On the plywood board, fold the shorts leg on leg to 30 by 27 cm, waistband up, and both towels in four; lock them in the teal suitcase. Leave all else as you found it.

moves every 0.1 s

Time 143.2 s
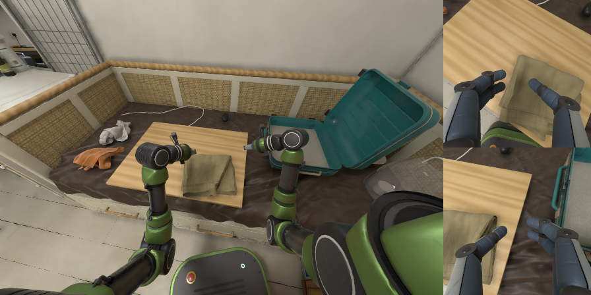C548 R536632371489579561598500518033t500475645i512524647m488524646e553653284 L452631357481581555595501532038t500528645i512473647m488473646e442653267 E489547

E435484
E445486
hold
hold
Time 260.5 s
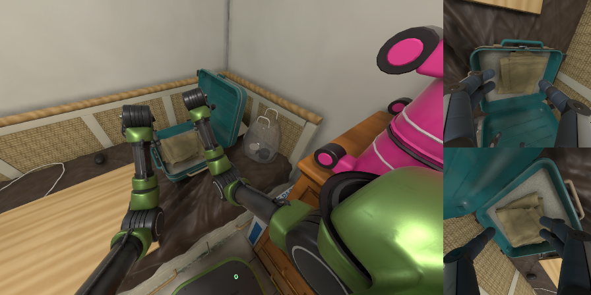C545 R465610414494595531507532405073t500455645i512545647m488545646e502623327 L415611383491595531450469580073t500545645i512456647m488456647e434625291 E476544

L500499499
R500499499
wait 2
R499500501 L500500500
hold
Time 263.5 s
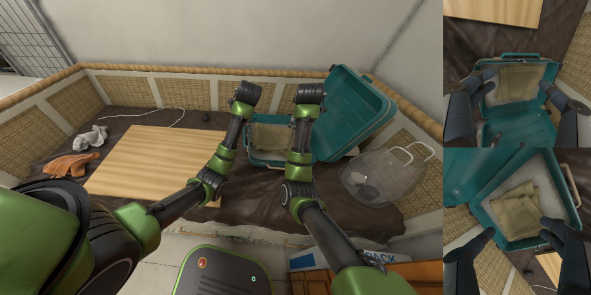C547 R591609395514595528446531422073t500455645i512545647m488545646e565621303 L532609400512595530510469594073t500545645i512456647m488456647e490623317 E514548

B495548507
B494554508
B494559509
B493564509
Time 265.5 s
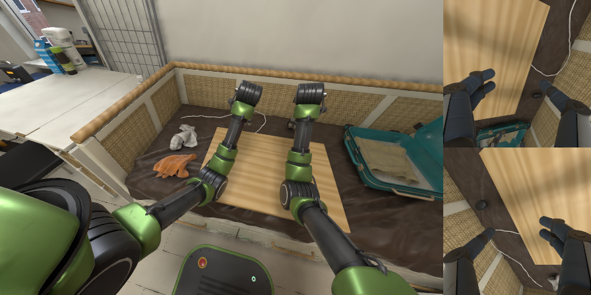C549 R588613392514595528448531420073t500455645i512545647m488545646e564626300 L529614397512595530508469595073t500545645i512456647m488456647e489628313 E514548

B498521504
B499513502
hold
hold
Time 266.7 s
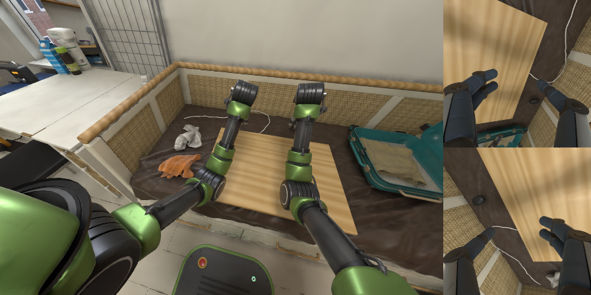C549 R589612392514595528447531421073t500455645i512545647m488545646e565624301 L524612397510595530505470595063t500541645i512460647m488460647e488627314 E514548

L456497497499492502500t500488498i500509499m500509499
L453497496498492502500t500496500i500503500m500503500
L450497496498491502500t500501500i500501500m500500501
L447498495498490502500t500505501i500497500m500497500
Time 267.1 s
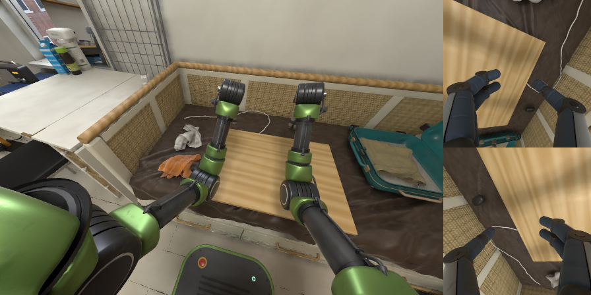C549 R589612392514595528447531421073t500455645i512545647m488545646e565624301 L509611396506596529497471596056t500536645i512464646m488464647e483629315 E514548

L444498494498489502500i500498500m500498500
L441498493498489502500
L439498492497489503500
L438499492497488503500
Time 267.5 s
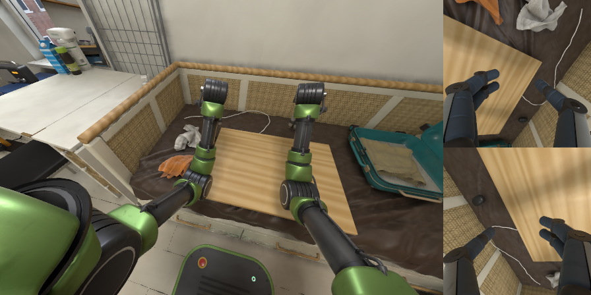C549 R589612392514595528447531421073t500455645i512545647m488545646e565624301 L490611394500596527486473595059t500538645i512463646m488463647e476632316 E514548

L438499491497488503500
L437499491498488503500
L437499490498487503500
L438500490497486502500
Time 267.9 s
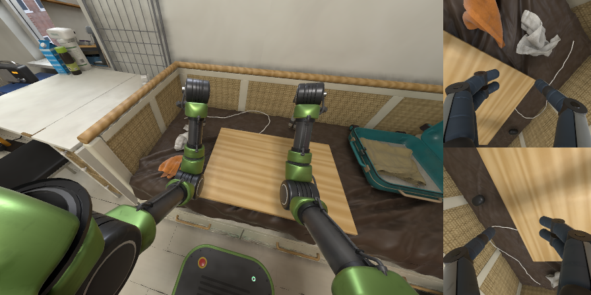C549 R589612392514595528447531421073t500455645i512545647m488545646e565624301 L470611392494597524474475593059t500538645i512463646m488463647e468633317 E514548

L440503489497486502500
L441506489497486502500
L443509489498485502500
L445510488498485502500
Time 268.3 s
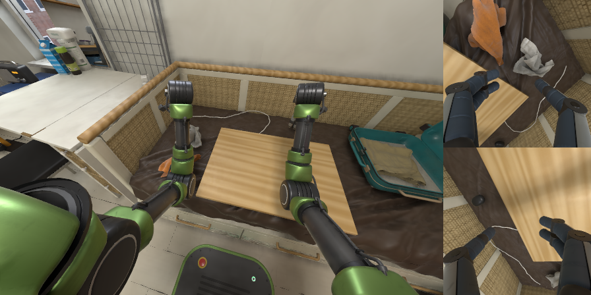C549 R589612392514595528447531421073t500455645i512545647m488545646e565624301 L451613388489597520460477589059t500538645i512463646m488463647e459635317 E514548

L449512488498486502500
L452513488498487502500
L455513489498488502500
L459513490498489502500
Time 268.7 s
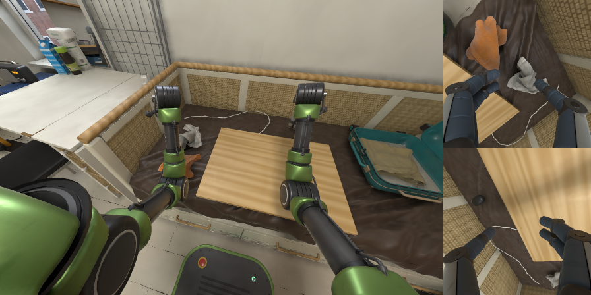C549 R590612392514595528447531421073t500455645i512545647m488545646e565624301 L438616385485598516449478583059t500538645i512463646m488463647e453638315 E514548

L463512490498490502500
L468510491498491502500
L478507493
hold
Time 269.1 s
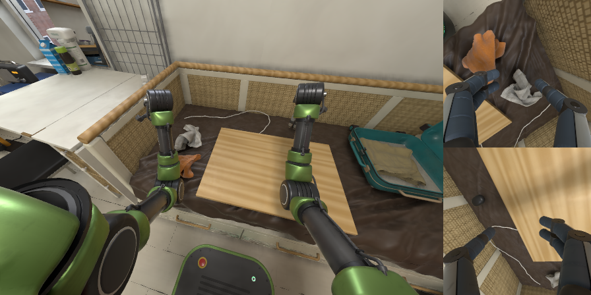C549 R590612393514595528447531421073t500455645i512545647m488545646e565624301 L426620382482598512441479578059t500538645i512463646m488463647e448640312 E514548

hold
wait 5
L501499500
hold
hold
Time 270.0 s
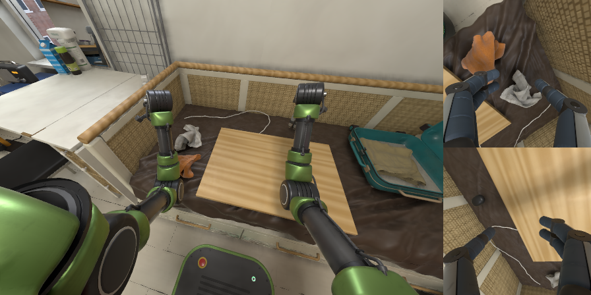C549 R590612393514595528447531421073t500455645i512545647m488545646e565624301 L426621382482598512440479578059t500538645i512463646m488463647e448640312 E514548

hold
L506504503501499498500t500496500i500504500m500504500
L512509508501498497500t500495500i500505500m500505500
L519516513501497495500t500495500m500505500
L523519516502496495500t500495500i500505500m500505500
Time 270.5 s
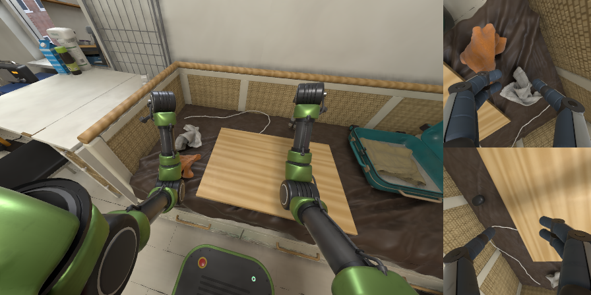C549 R590612393514595528447531421073t500455645i512545647m488545646e565624301 L430624385485598513438481576050t500534645i512467646m488467647e449641312 E514548

L526523518502495494500t500495500i500505500m500505500
L528525520503495493500i500505500m500505500
L530527522503495492500t500493498i500505499m500506499
L532528523503495492500t500498500i500502500m500502500
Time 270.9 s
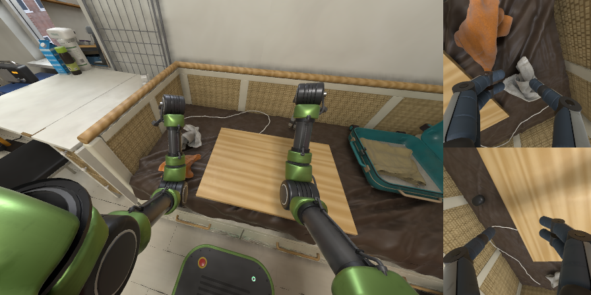C549 R590612393514595528447531421073t500455645i512545647m488545646e565624301 L438632392491599514432484572038t500528645i512472646m488473646e452641311 E514548

L533529524503495492500
L533529524503495492500t500502501
L532528523503495492500
L531527522503495492500
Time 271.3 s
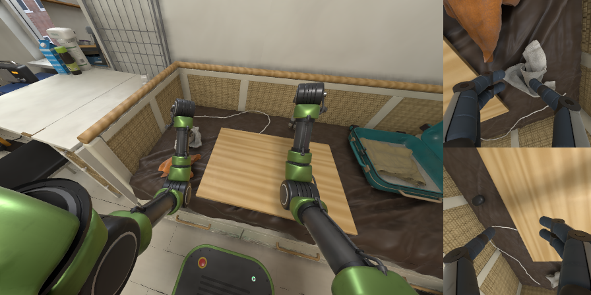C549 R589612392514595528447531421073t500455645i512545647m488545646e565624301 L449642400499599517427488568039t500529645i512472646m488473647e455641310 E514548

L529525521503495492500
L527523519503495493500
L524521517502496494500
L520517514502497495500
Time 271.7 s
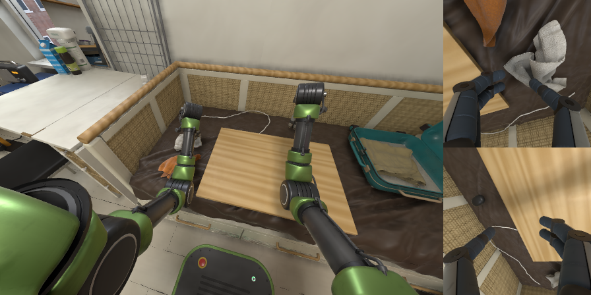C549 R589612392514595528447531421073t500455645i512545647m488545646e565624301 L458650406505598519423492563039t500529645i512472646m488473647e458641311 E514548

L514511509501498496500
hold
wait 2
L500499500
hold
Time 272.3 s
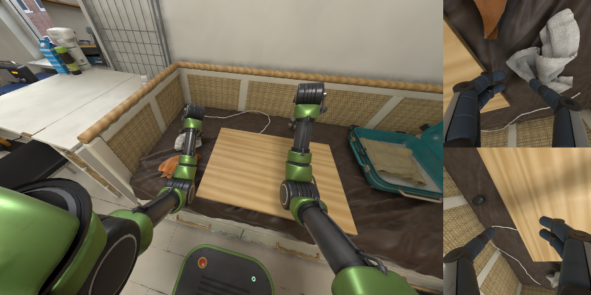C549 R589612392514595528447531421073t500455645i512545647m488545646e565624301 L460652408508598520422494562039t500529645i512472646m488473647e458640311 E514548

hold
R490501499501498500500t500509501i500492500m500491501 L498498501501499500500
R479502498502496500500t500512501i500488500m500487501 L496497503
R468504498502494500500t500512500i500488500m500488500 L494496506502499500500
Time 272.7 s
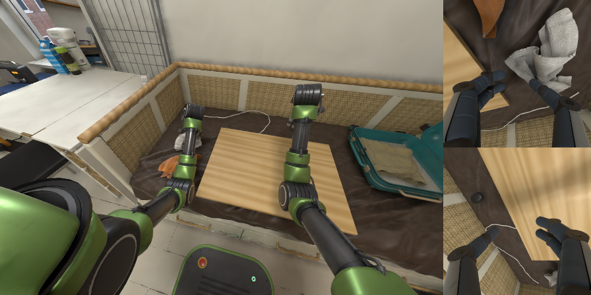C549 R587612392514595529448531420061t500461646i512539647m488539647e564625301 L460652409508598521422493562039t500529645i512472646m488473647e458640312 E514548

R463505497503493499500i500493500m500493500 L493495507502499499500
R458506498503493499500t500509498i500493499m500494499 L493495508502499499500
R455507498503492499500t500503500i500497500m500497500 L493495509502498499500
R451509498503491500500t500507499i500494499m500495499 L492495510503498499500
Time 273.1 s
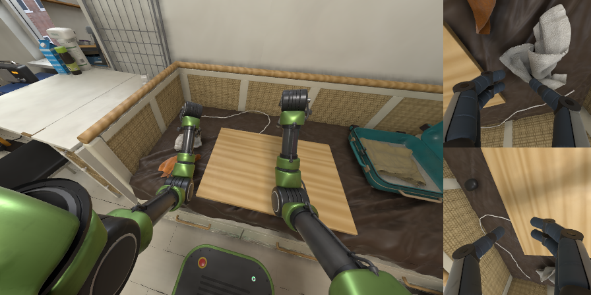C549 R574614392512594533455535418042t500471645i512530646m488530646e558628298 L458650411508597523421493561039t500529645i512472646m488473647e457639313 E514548

R449510498504491500500t500516495i500487497m500486497 L491495511503498499500
R447512498504490500500t500503500i500497500m500497500 L490495512503498499500
R445513498504490500500t500495501i500502501m500501501 L489496512503498499500
R443515498504489500500 L489496512503498499500
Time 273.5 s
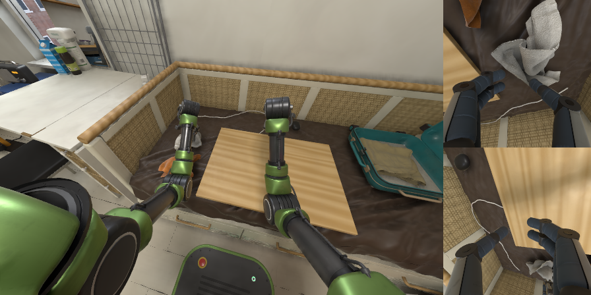C549 R555618392508592538465539414034t500474645i512526646m488526646e551633294 L454649416509596526419492558039t500529645i512472646m488473647e456637315 E514548

R441516499505489499500 L488497513503498499500
R440517499505488499500 L488497513503498499500
R439518500505488499500m500501500 L487497514504498500500
R439519500505488500500 L487497514504498500500
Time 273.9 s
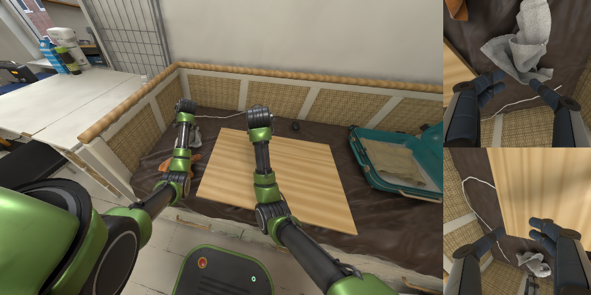C549 R536624392504590544477543413039t500471645i512528647m488527647e544637288 L450648421509595530418490556039t500529645i512472646m488473647e454636317 E514548

R439520501505488500500 L487498514503497500500
R440522501504489501500 L487499514503497499500
R441523501504489501500 L486500514503497499500
R442524501504489501500 L486500514503497500500
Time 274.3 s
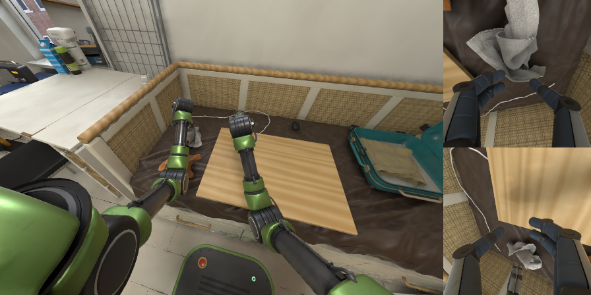C549 R519630393499588547486547413040t500471645i512528647m488528647e538640284 L446648425509594533416490554039t500529645i512472646m488473647e453634319 E514548

R444525501504489501500 L487501514503496500500
R445526502504490501500 L487501514
R447527502504490501500 L487502513502496500500
R449527502504491501500 L487502513502497500500
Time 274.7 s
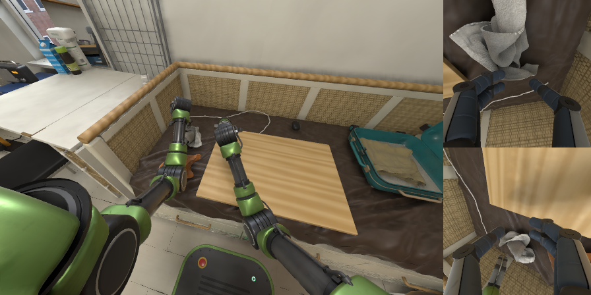C549 R498640394492586551497551414040t500471645i512528647m488528647e534641280 L441649430508593535414488550039t500529645i512472646m488473647e451632321 E514548

R452527502504491501500 L487503512502497500500
R455526502504491501500 L488503511502497500500
R458525502504491501500 L489502511502497500500
R461524502503492501500 L490502510502497500500
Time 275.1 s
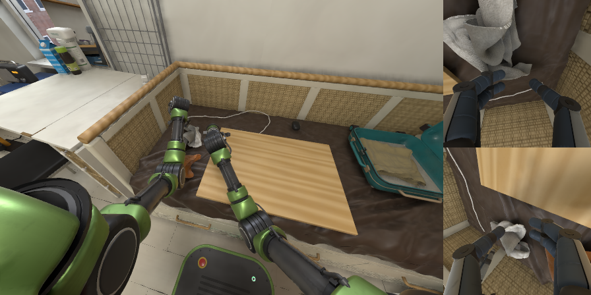C549 R484648395487584553505554416040t500471645i512528647m488528647e530641278 L438651434507593537412488547039t500529645i512472646m488473647e450629323 E514548

R464523502503493501500 L490503509502498500500
R467521502503494501500 L491503508502498500500
R472518502503494501500 L492502507
R480512501 L495501505
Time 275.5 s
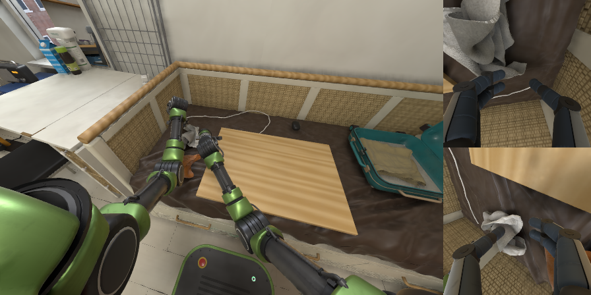C549 R473655396482582555511557418040t500471645i512528647m488528647e527640278 L435652437506592539411487544039t500529645i512472646m488473647e449628325 E514548

hold
hold
R500500499
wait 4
R502499499
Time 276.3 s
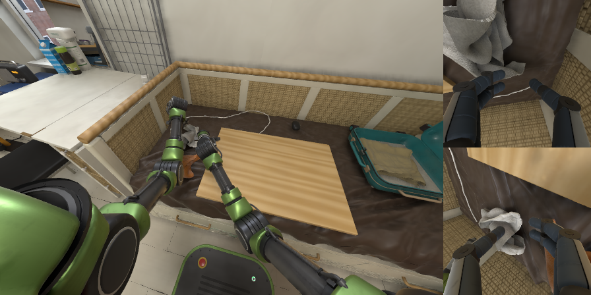C549 R471657396481582555511557419040t500471645i512528647m488528647e527640278 L434652438506592539411487544039t500529645i512472646m488473647e448627325 E514548

hold
hold
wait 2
L501498500500502502500
L502498500500505504500
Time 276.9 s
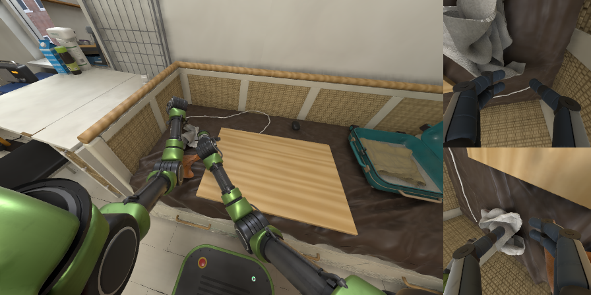C549 R472657396481582555511557419040t500471645i512528647m488528647e527640278 L434652438506592539411487544039t500529645i512472646m488473647e448627325 E514548

L503499501500507506500
L504500501500509507500
L504500501500510508500
L504500502500511509500
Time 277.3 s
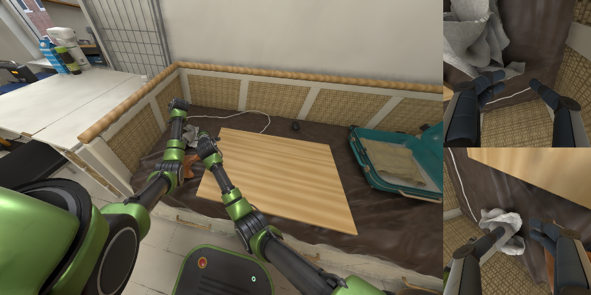C549 R472657396481582555511557419040t500471645i512528647m488528647e527640278 L435652438503592538417481552039t500529645i512472646m488473647e449628324 E514548

L503500503501512510500
L503501503501513511500
L504502503500514511500
L504503504500514512500
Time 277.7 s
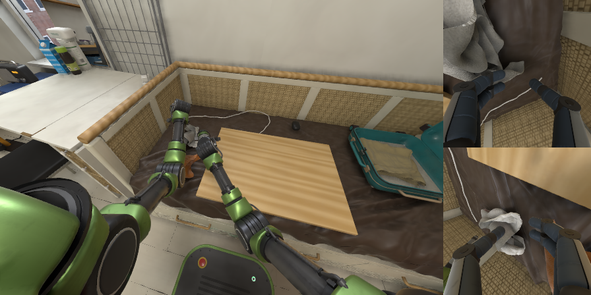C549 R472657396481582555511557419040t500471645i512528647m488528647e527640278 L436653440498592539428472563039t500529645i512472646m488473647e450629323 E514548

L504504504500514512500
L504506505500515512500
L504506505500516513500
L504507506500516513500
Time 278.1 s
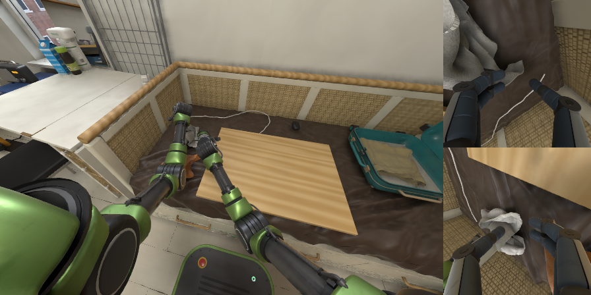C549 R472657396481582555511557419040t500471645i512528647m488528647e527640278 L437655441491592539444463574039t500529645i512472646m488473647e451630322 E514548

L504507506500516513500
L503508507500516513500
L503508507500516513500
L503508507500516513500
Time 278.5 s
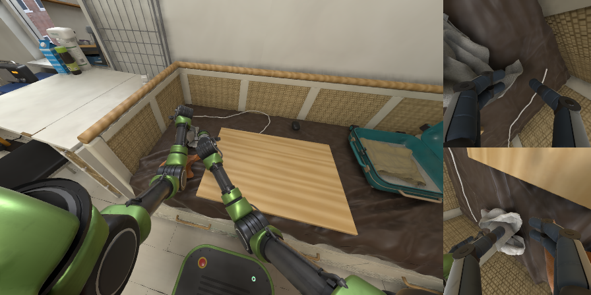C549 R472657396481582555511557419040t500471645i512528647m488528647e527640278 L438658444485590541464457583039t500529645i512472646m488473647e451631322 E514548

L503509506500516513500
L503509506500515512500
L502511507501512510500
L500512507501508507500
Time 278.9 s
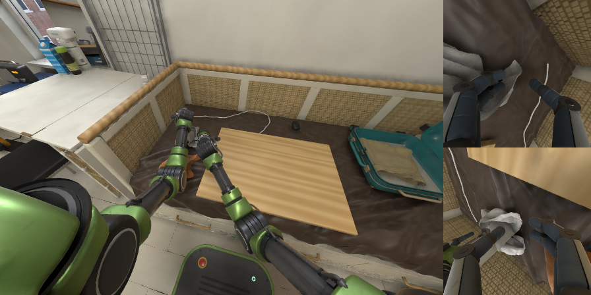C549 R472657396481582555511557419040t500471645i512528647m488528647e527640278 L438661446480588543484454587039t500529645i512472646m488473647e451632321 E514548

L499514508501506504500
L497515508501505503500
L496516509501504503500
L495516509501503503500
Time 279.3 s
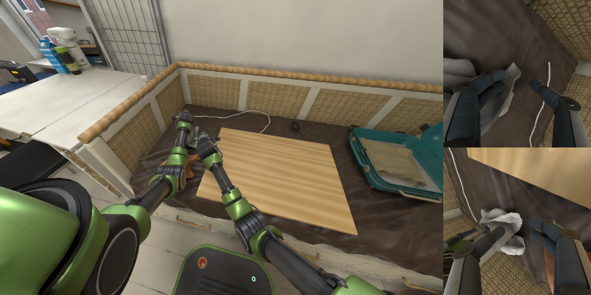C549 R472657396481582555511557419040t500471645i512528647m488528647e527640278 L437666449479587545492452588039t500529645i512472646m488473647e450631322 E514548

L495516509501503503500
L495515508501503502500
L495515507501503502500
L495513506501503502500
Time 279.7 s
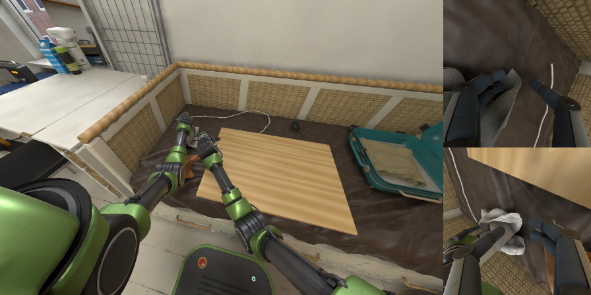C549 R472657396481582555511557419040t500471645i512528647m488528647e527640278 L436672452478586546496452587039t500529645i512472646m488473647e449628324 E514548

L497508504
hold
Lm500499500
hold
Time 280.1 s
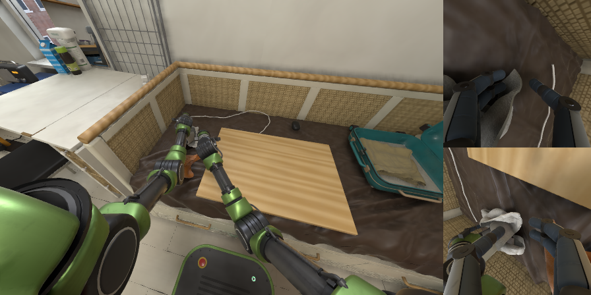C549 R472657396481581555511557419040t500471645i512528647m488528647e527640278 L435674454478585547498451587039t500529645i512472646m488474646e449627326 E514548

Lm500497501
L500500499
Lm500496501
Lm500496501
Lt500495500i500505500m500503501
hold
Lt500495500m500504501
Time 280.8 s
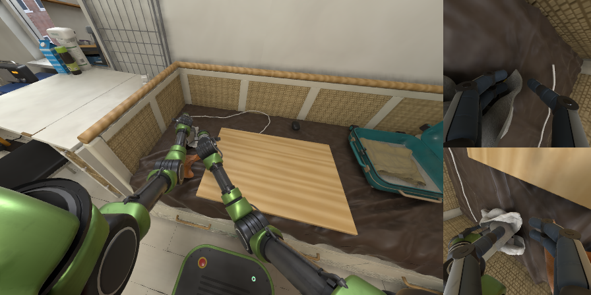C549 R472657396481582555511557419040t500471645i512528647m488528647e527640278 L435674454478585547498451587031t500525645i512476646m488478646e449626326 E514548

Lt500495500i500505500m500504500
Lt500495500i500505500m500504500
L501499499t500495500m500504500
Lt500495500i500505500m500504500
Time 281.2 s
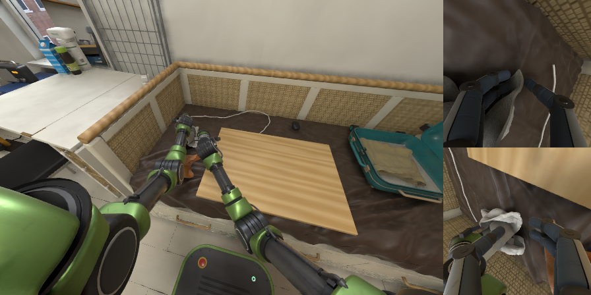C549 R472657396481582555511557419040t500471645i512528647m488528647e527640278 L435675454478585547498451587021t500519645i512481646m488483646e449626326 E514548

Lt500495500i500505500m500504500
Lt500495500m500504500
Lt500495500i500505500m500504500
Lt500495500i500505500m500504500
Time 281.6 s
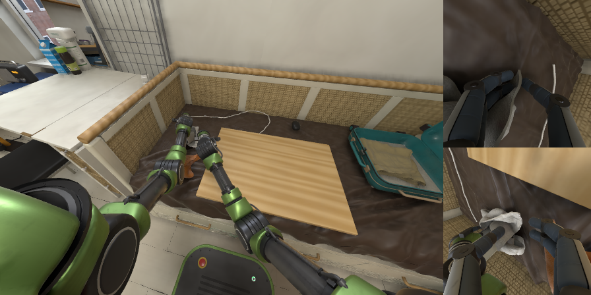C549 R472657396481582555511557419040t500471645i512528647m488528647e527640278 L435675454478585547498451587010t500514645i512486647m488487646e449626326 E514548

Lt500495500i500505500m500504500
Lt500495500i500505500m500504500
Lt500495500i500505500m500504500
Lt500495500i500505500m500504500
Lt500494500i500505500m500504500
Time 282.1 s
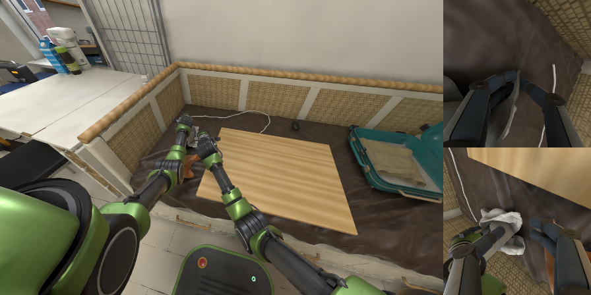C549 R472657396481582555511557419040t500471645i512528647m488528647e527640278 L435675454478585547498451587000t500509646i512491647m488491647e449626326 E514548

Lt500493500i500506500m500505500
Lt500498499i500507499m500506500
Li500508498m500507499
Li500508498m500509499
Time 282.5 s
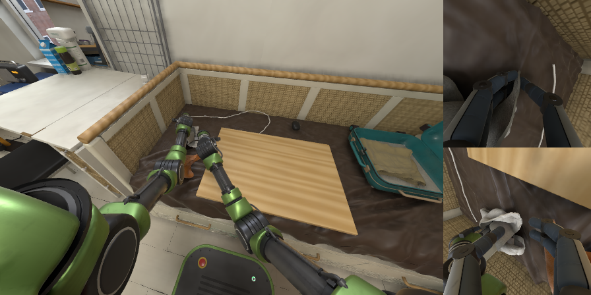C549 R472657396481582555511557419040t500471645i512528647m488528647e527640278 L435675454478585547498451587000t500509647i512494648m488493648e449626326 E514548

Lt500483493i500511495m500510495
Lt500472486i500518490m500517490
Lt500465478i500524485m500523485
hold
